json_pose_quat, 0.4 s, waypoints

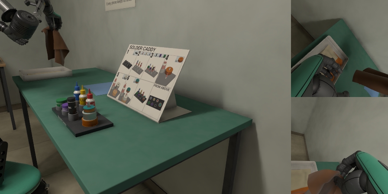R 452 -252 341, 28 19 -94, 93 19 31, 0, tips 17 45 122, 22 58 125, 4 60 125, -13 55 122, -28 56 109. L 477 9 287, -31 -91 -27, -81 10 58, 44, tips 15 -18 124, 21 -76 125, 4 -77 125, -12 -77 122, -28 -79 109. Base. Camera -794 -1180 334, 93 22 -30, 24 -97 0
{"right": {"position": [0.452, -0.252, 0.341], "rotation": [0.050, 0.616, 0.769, 0.163], "gripper": 0.000, "thumb": [0.017, 0.045, 0.122], "index": [0.022, 0.058, 0.125], "middle": [0.004, 0.060, 0.125], "ring": [-0.013, 0.055, 0.122], "little": [-0.028, 0.056, 0.109]}, "left": {"position": [0.477, 0.009, 0.287], "rotation": [0.578, 0.646, -0.465, 0.177], "gripper": 0.044, "thumb": [0.015, -0.018, 0.124], "index": [0.021, -0.076, 0.125], "middle": [0.004, -0.077, 0.125], "ring": [-0.012, -0.077, 0.122], "little": [-0.028, -0.079, 0.109]}, "base": [0.000, 0.000, 0.000]}

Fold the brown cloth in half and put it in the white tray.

{"right": {"position": [0.457, -0.244, 0.342], "rotation": [0.044, 0.591, 0.788, 0.169], "thumb": [0.019, 0.070, 0.108], "index": [0.020, 0.041, 0.117], "middle": [0.005, 0.051, 0.121]}, "left": {"position": [0.474, -0.032, 0.294], "rotation": [0.655, 0.625, -0.410, 0.114]}}
